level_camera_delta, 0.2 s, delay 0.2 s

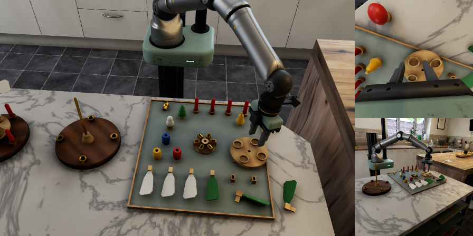R 265 785 673, -10 99 -4, 35 0 -94, 45. Base. Camera 1699, 0 72 70, 100 0 0

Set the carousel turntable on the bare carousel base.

R499516500 B500500500
